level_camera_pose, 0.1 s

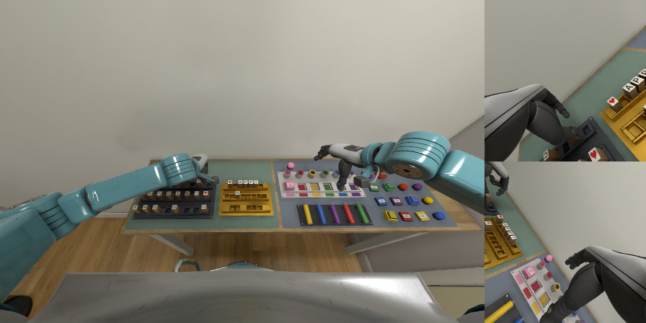R 272 423 283, 0 100 0, -29 0 96, 96, tips 15 -12 123, 21 106 124, 4 106 125. L -142 525 332, 0 100 0, 1 0 -100, 11, tips 15 -29 124, 15 -65 125, 6 -44 71. Base. Head 0 53. Camera 625, 0 80 61, 100 0 0
R568606321500600500471500596096t500500500i500500500m500500500 L465631333500600500501500400011t500500500i500500500m500500500 B500500500 E500500

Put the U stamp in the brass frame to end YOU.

R568606321501600500471500596096 L450632333500600500501500400010m500500501
